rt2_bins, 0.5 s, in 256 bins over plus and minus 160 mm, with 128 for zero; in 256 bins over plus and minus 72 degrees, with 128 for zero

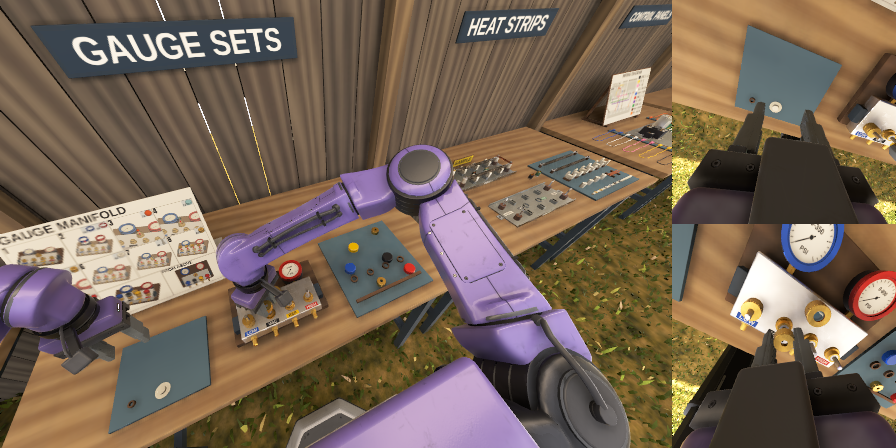R 418 32 96, 0 0 -100, 72 -70 0, 26. L 427 306 143, 0 0 -100, 19 -98 0, 50. Base. Camera 124 -32 643, 64 -28 -72, -40 -92 0

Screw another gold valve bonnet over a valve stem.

0 128 128 126 128 128 128 254 128 128 128 128 128 128 119 128 128 128
